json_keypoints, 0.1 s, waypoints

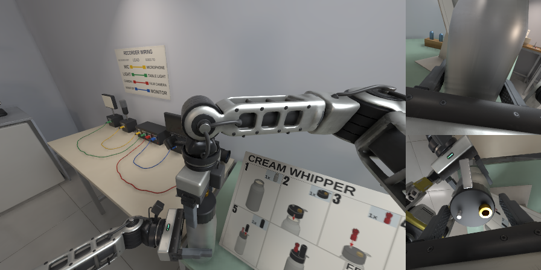R 335 -33 212, 0 0 -100, 86 -51 0, 87. L 331 -48 80, -15 -99 1, -99 15 0, 78. Base. Camera 131 -11 498, 88 -11 -47, -12 -99 0
{"right": {"points": [335.0, -32.5, 332.1, 288.7, -5.6, 212.2, 380.6, -59.7, 212.1]}, "left": {"points": [349.2, 70.7, 78.4, 283.0, -40.7, 79.4, 379.5, -55.3, 79.7]}, "base": [0.0, 0.0, 0.000]}

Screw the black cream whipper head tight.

{"right": {"points": [335.0, -32.7, 332.2, 302.6, -1.5, 212.3, 366.6, -64.0, 212.2]}, "left": {"points": [349.2, 70.5, 79.6, 287.8, -41.6, 79.6, 374.5, -54.7, 79.5]}, "base": [-0.2, 0.0, 0.000]}
